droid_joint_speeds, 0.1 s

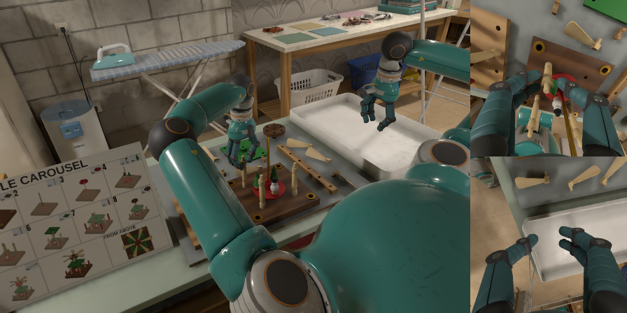R joints 131 121 -71 127 -68 104 -126, 354 -405 202, 12 -8 -99, 95 -29 14, 32, tips 0 -25 145, 12 24 146, -12 24 147. L joints 140 33 -91 72 -66 88 -18, 538 -42 133, 0 2 -100, 9 -100 -2, 25, tips 0 21 145, 12 -20 147, -12 -21 147. Torso joints 346. Base. Camera -108 403 671, 70 -45 -55, -58 -81 -8

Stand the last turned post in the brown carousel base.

[0.00, 0.01, 0.00, 0.00, 0.00, 0.00, 0.00, 0.74, 0.000, 0.000, 0.000, 0.000, 0.000, 0.000, 0.000, 0.000, 0.000, 0.14, 0.00, 0.08, -0.14, 0.09, 0.20, -0.07, 0.80, 0.000, 0.000, 0.000, 0.000, 0.000, 0.000, 0.000, 0.000, 0.000, 0.000, 0.000, 0.000, 0.00]
